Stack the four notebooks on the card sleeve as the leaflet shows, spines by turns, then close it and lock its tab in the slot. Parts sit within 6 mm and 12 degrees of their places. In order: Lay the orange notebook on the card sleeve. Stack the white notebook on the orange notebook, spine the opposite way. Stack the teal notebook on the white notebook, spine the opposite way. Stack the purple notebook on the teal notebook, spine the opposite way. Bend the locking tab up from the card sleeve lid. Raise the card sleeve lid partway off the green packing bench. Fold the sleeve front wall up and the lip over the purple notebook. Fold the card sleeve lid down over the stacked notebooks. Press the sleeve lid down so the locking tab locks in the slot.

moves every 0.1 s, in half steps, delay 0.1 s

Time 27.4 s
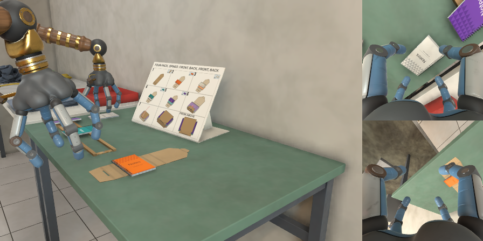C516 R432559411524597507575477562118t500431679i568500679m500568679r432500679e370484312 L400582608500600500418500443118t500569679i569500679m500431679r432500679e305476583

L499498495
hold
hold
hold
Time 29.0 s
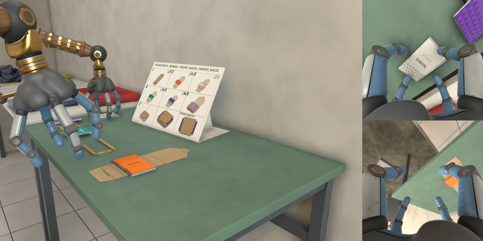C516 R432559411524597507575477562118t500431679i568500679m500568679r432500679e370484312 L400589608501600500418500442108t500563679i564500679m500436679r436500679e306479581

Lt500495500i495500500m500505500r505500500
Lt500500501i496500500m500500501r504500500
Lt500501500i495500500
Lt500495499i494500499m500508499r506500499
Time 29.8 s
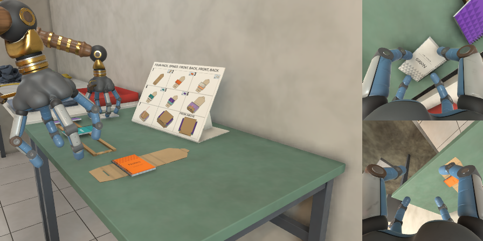C516 R432559411524597507575477562118t500431679i568500679m500568679r432500679e370484312 L400588608501600500418500442106t500563679i545500676m500437679r456500675e306479581

L498458499i499500500m500520495r501500500
L498458499t500486497i502500501m500519496r498500501
L498472499t500488497i504500501m500517496r496500501
Lt500488498i504500501m500516497r496500502
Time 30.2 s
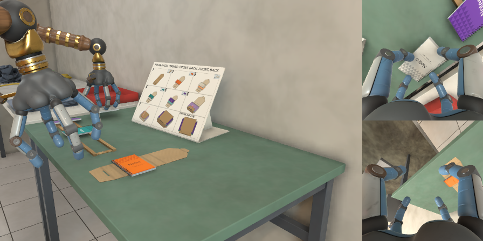C516 R432559411524597507575477562118t500431679i568500679m500568679r432500679e370484312 L400581608501600500418501442106t500563679i542500675m500437679r459500674e304477582

Lt500489498r496500502
Lr498500501
Lt500488498
Le502516485
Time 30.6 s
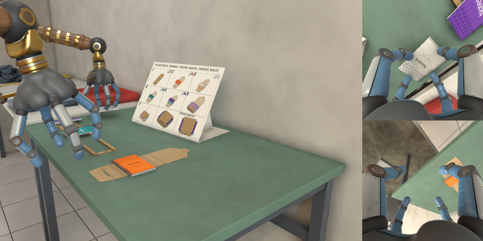C516 R432559411524597507575477562118t500431679i568500679m500568679r432500679e370484312 L400580608501600500418500442106t500562679i546500676m500437679r455500676e304476582

Le502534466
Le505542456
Le506544455
L498498499e509542454
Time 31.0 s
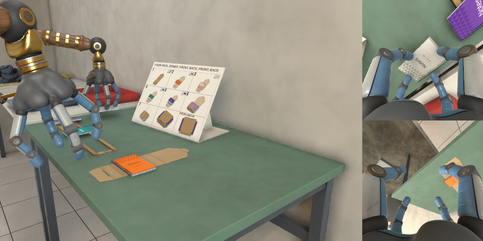C516 R432559411524597507575477562118t500431679i568500679m500568679r432500679e370484312 L400580608501600499418500443106t500562679i546500676m500437679r455500676e304482576

Le512540453
Le515538455
Le518538455
Le521536454
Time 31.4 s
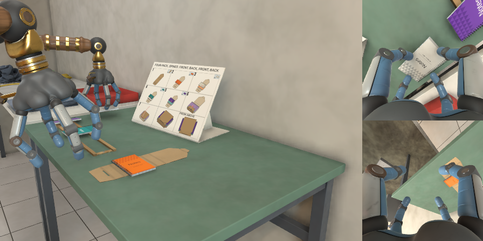C516 R432559411524597507575477562118t500431679i568500679m500568679r432500679e370484312 L400580608501600499418500443106t500562679i546500676m500437679r455500676e306491566

Le522534455
Le524532456
Le527532456
Le529528457
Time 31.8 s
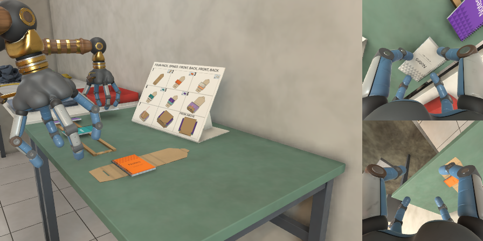C516 R432559411524597507575477562118t500431679i568500679m500568679r432500679e370484312 L400580608501600499418500443106t500562679i546500676m500437679r455500676e310499555

Le530526458
Le532524459
Le534522460
L498492496e529518464
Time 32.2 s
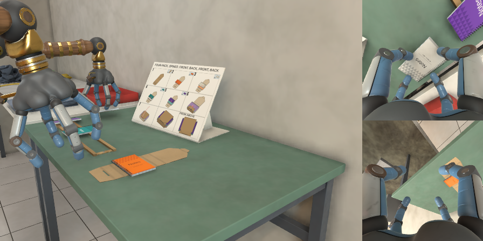C516 R432559411524597507575477562118t500431679i568500679m500568679r432500679e370484312 L400580608501600499418500443106t500562679i546500676m500437679r455500676e316505545

L503470488502502501500e516512477
L508452475502506501500e506506487
L520454447502514501500
L533464419500520500500
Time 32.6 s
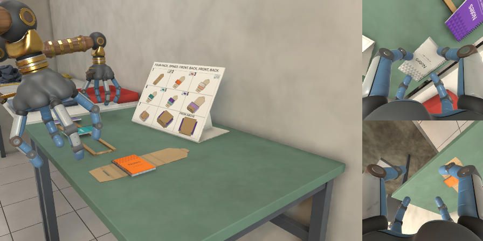C516 R432559411524597507575477562118t500431679i568500679m500568679r432500679e370484312 L401573604501600500416501446106t500562679i546500676m500437679r455500676e320508539

L538476406500524500500
L539486404499526502500
L539492404499526502500
L537496403499528502500
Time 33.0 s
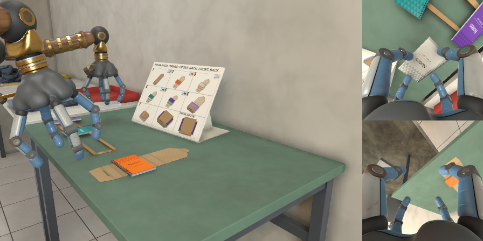C516 R432559411524597507575477562118t500431679i568500679m500568679r432500679e370484312 L410568584500600500407501462106t500562679i546500676m500437679r455500676e320510532

L537498403498528499500
L540498403498530499500e505500503
L539498404497530501500e513500506
L539500404497530501500
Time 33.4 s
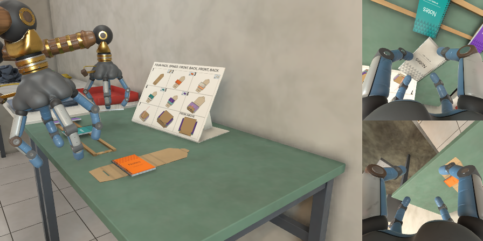C516 R432559411524597507575477562118t500431679i568500679m500568679r432500679e370484312 L418568565500600501402501481106t500562679i546500676m500437679r455500676e319510532

L539500404498532499500
L539498404498532499500
L538498406500530500500
L538498406500530500500
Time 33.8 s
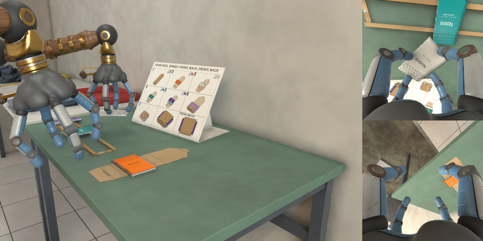C516 R432559411524597507575477562118t500431679i568500679m500568679r432500679e370484312 L428568541500600500400500508106t500562679i546500676m500437679r455500676e324511530

L538498406498532499500e540508473
L539498404498532499500e541508467
L538500406500530500500e543510451
L538500406500530500500
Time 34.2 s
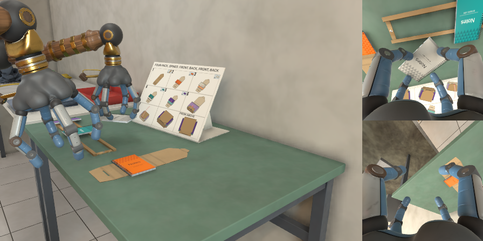C516 R432559411524597507575477562118t500431679i568500679m500568679r432500679e370484312 L436568522500600500404500529106t500562679i546500676m500437679r455500676e333513524

L538498406498530499500
L538498406499530497500
L538498406501530498500
L538500406500528500500
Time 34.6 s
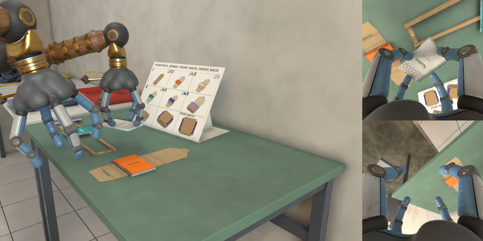C516 R432559411524597507575477562118t500431679i568500679m500568679r432500679e370484312 L446568498500600500416500554106t500562679i546500676m500437679r455500676e342514508

L538502406500526500500
L538504406501526498500
L539510409501526498500e537482415
L536520414501524498500
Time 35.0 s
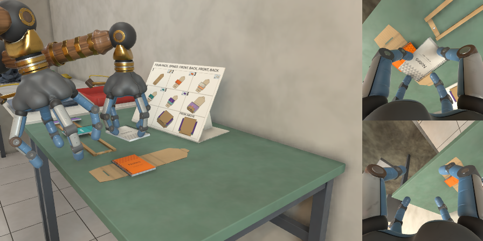C516 R432559411524597507575477562118t500431679i568500679m500568679r432500679e370484312 L454569479500600500427500568106t500562679i546500676m500437679r455500676e351513488

L528534426499518497500
L522542448499514497500
L511540474
L501530494
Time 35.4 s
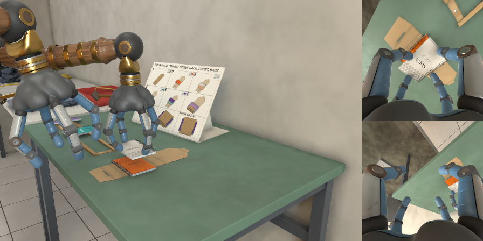C516 R432559411524597507575477562118t500431679i568500679m500568679r432500679e370484312 L461577462500600500439500579106t500562679i546500676m500437679r455500676e357509476

L495514504
hold
L498498503500500500500
hold
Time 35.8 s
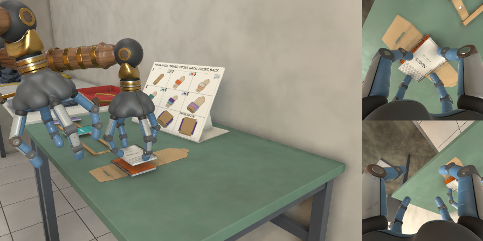C516 R432559411524597507575477562118t500431679i568500679m500568679r432500679e370484312 L461580462500600500439500579106t500562679i546500676m500437679r455500676e357509476

hold
hold
L497498501
L496498502
L497498505
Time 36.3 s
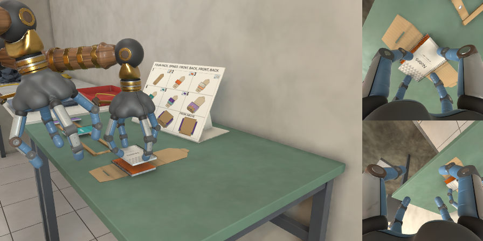C516 R432559411524597507575477562118t500431679i568500679m500568679r432500679e370484312 L461581462500600500439500579106t500562679i546500676m500437679r455500676e358509476

hold
L498500503
hold
hold
